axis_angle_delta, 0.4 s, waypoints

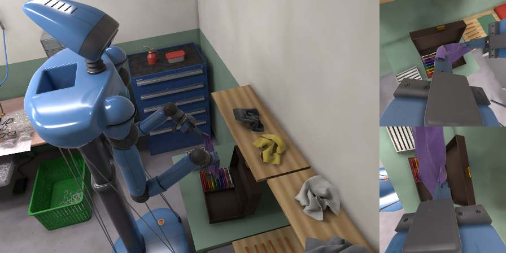R 462 -108 341, 45 43 -79, 89 -16 42, 2. L 434 29 411, 60 -44 -67, -58 -82 1, 2. Base. Camera 201 -1064 1463, 12 75 -66, 97 -24 -9

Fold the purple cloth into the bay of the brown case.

right position: -0.1 -0.1 0.0; rotation: 0.95 -0.23 0.21 0.1; gripper: 3.5
left position: 0.0 0.0 0.0; rotation: -0.06 -1.00 -0.03 0.1; gripper: 0.0
base: 0.0 0.0 0.0
